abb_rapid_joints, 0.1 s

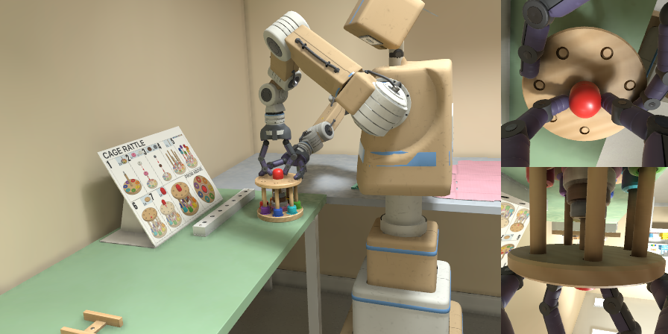R joints 80 40 -116 114 11 3 -23, 367 11 126, 16 96 -24, -99 16 0, 106, tips 0 -62 146, 0 61 147. L joints 132 -12 -127 91 -43 38 -148, 368 23 141, 0 0 -100, -96 -27 0, 29, tips 0 23 145, 0 -22 146. Torso joints 447. Base. Camera -115 1278 495, 40 -88 -24, -91 -40 -7
T_ROB_R: MoveAbsJ [80.4,39.7,-115.9,113.9,11.3,3.5,-23.3], vmax, fine, tool0;
T_ROB_R: g_MoveTo 105.9;
T_ROB_R: Set_thumb [0.0,-61.6,146.0];
T_ROB_R: Set_index [0.0,60.9,146.9];
T_ROB_L: MoveAbsJ [132.5,-11.9,-126.6,91.2,-42.8,38.2,-147.9], vmax, fine, tool0;
T_ROB_L: g_MoveTo 28.6;
T_ROB_L: Set_thumb [0.0,23.4,145.1];
T_ROB_L: Set_index [0.0,-21.7,145.9];
Set_torso [447.3];
Set_base [0.0,0.0,0.0];

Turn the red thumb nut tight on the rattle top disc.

T_ROB_R: MoveAbsJ [80.2,39.5,-116.3,113.5,10.7,3.2,-23.5], vmax, fine, tool0;
T_ROB_R: g_MoveTo 91.2;
T_ROB_R: Set_thumb [0.0,-58.8,146.9];
T_ROB_R: Set_index [0.0,56.0,148.4];
T_ROB_L: MoveAbsJ [132.6,-11.9,-126.6,91.1,-42.8,38.4,-148.0], vmax, fine, tool0;
T_ROB_L: g_MoveTo 31.2;
T_ROB_L: Set_thumb [0.0,25.8,145.5];
T_ROB_L: Set_index [0.0,-23.9,146.1];
